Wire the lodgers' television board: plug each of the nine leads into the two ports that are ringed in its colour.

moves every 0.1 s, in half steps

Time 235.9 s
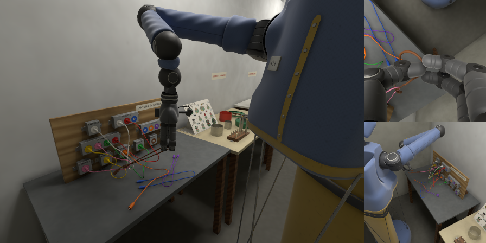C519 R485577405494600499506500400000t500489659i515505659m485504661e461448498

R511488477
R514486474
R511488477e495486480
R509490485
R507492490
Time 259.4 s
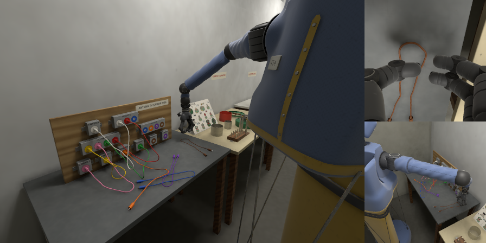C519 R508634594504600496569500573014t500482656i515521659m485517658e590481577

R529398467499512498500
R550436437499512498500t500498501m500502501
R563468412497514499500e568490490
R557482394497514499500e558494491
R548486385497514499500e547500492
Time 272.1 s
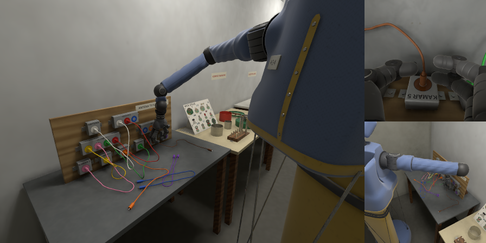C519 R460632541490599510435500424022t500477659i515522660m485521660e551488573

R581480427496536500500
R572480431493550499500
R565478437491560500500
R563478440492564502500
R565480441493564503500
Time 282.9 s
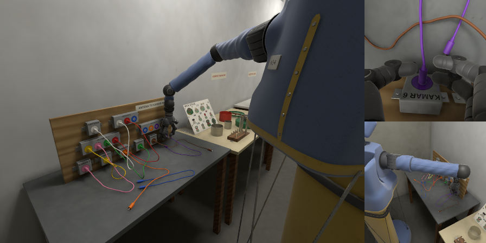C519 R472637570495600504437500422023t500476658i515521660m485522660e564483576

R559456451
R569466426500504500500e547482507
R557478403499512498500e525494502
R529494392497518499500e489510501
R497512389497522499500
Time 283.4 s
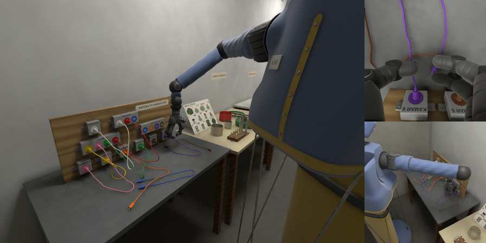C519 R486629549495600505431500427021t500477658i515521660m485521660e572480577

R479530406499520498500
R486552445499516498500
R496564478497510499500
R504556494498504501500
R506536499
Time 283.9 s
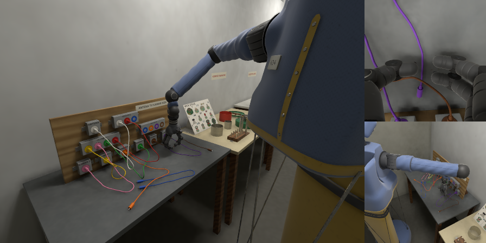C519 R483642536497600505423500436021t500477658i515521660m485521660e558487575

R502514499
hold
hold
hold
R503508505500494500500
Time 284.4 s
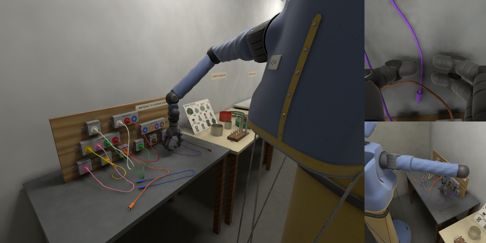C519 R483645536496600505423500436021t500477658i515521660m485521660e557488575

R502522510500490500500
R502528508500490500500
R501526506
R502520504
R500514500501498502500
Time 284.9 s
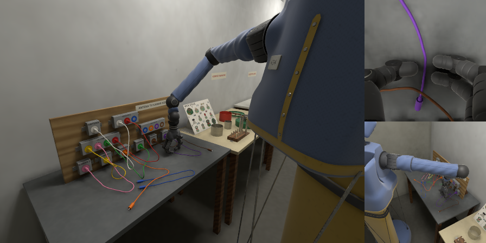C519 R482652538496600504427500432021t500477658i515521660m485521660e554490574

R500506500
Ri500501501
Ri500501502
R502502499t500500501
Rt500503501i500498502m500496500
Rt500504500i500497501m500495500
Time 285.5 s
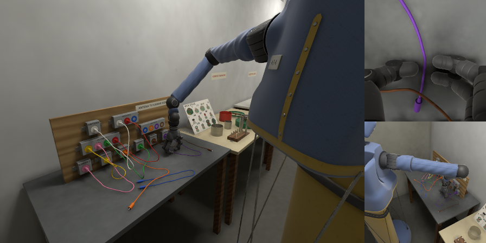C519 R482652538496600504428500431020t500478658i515520659m485521660e554490574

Ri500496501
Rt500503500i500496501m500495500
Rm500495500
Rt500503501i500497501m500495500
Rt500503501i500497501m500495500
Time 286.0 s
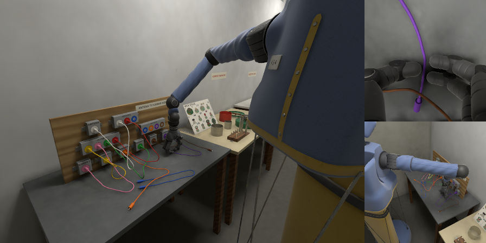C519 R482652538496600504428500431009t500483658i515515659m485513660e554490574

Rt500503500i500497501m500495500
Rt500503500i500497501m500495500
Rt500503500i500497501
Rt500503501i500497502
Rt500504501i500497502m500495500
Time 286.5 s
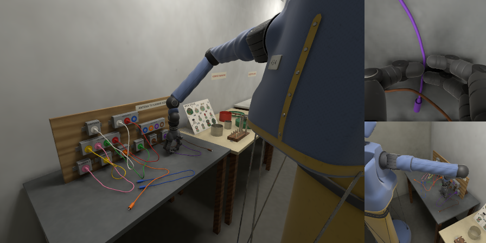C519 R482652538496600504428500431000t500487658i515512659m485507660e554490574

Ri500497501
Rt500504501i500496501
Rt500501500i500496501
Rt500499500i500496501m500499499
Ri500495501
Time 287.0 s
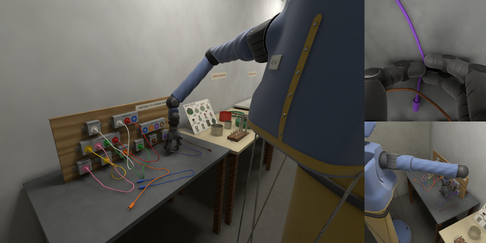C519 R482652538496600504428500431000t500489659i515507660m485505661e554490574

hold
Rt500503498i500500499m500497498
Rt500506497i500498498m500495497
R504502500t500508496i500497497m500493496
R508496490
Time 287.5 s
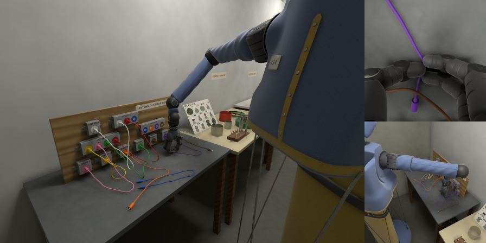C519 R482652538496600504428500431000t500489658i515506658m485505660e554490574

R511488477500502500500
R518482458500504500500
R524480443500506500500
R530486431500506500500
R532492426500508500500
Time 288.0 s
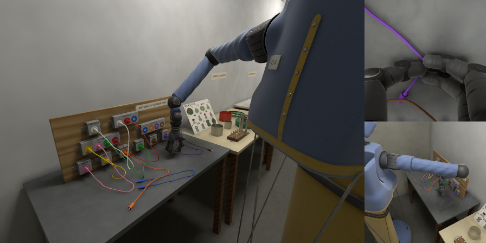C519 R487649526496600504425500434000t500490658i515506658m485505660e554490574

R534496425500508500500
R533496428500508500500
R531498428499508498500i500496499
R532500430499508498500e469516490
R529502438500506500500
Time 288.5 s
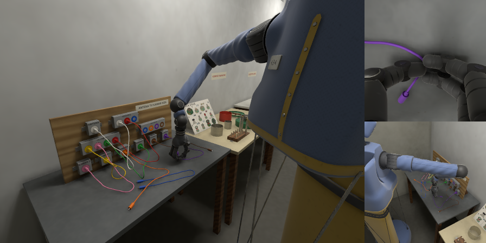C519 R495650507497600505420500440000t500490658i515505659m485504660e548495572

R521502451500504500500
R520506462
R514504474
R509500485500502500500
hold
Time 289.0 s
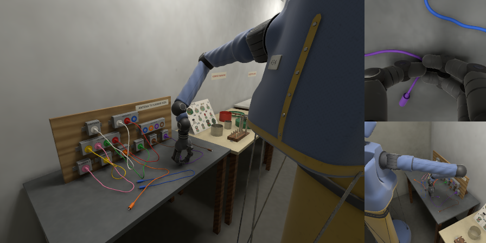C519 R499651498496600505419500442000t500490658i515505659m485504660e543498570

hold
hold
hold
Rt500500498i500503499m500501498
Rt500492500i500511501m500511500
Rt500488501i500516502m500516500
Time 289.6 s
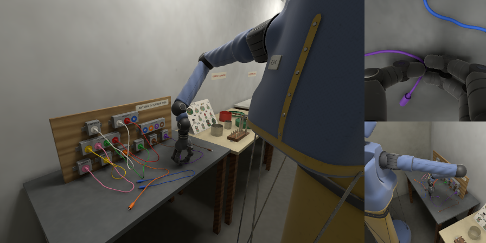C519 R499651498497600505419500442001t500486657i515511659m485510659e543498570

Rt500488502m500515501
hold
Rt500498500i500503500
Rm500501500
hold
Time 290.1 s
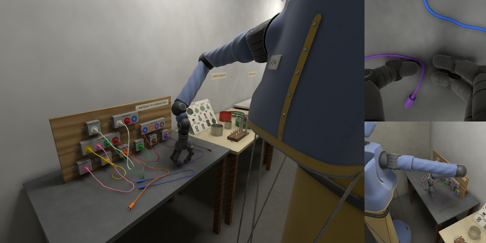C519 R499651498497600505419500442021t500477659i515521660m485521660e543498570

hold
R501492497
R501474497
R500454504500506500500
R498442519500522500500
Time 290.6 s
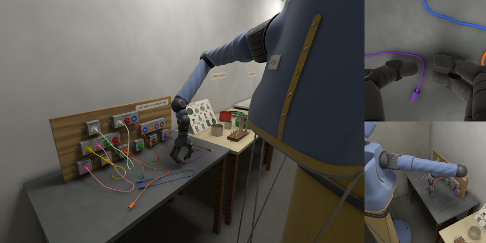C519 R499644499497600505417500445021t500478659i515521660m485521660e545496571

R494444536500536500500
R491458553500546500500
R488478560500546500500
R491504553502536499500
R492524535502524499500
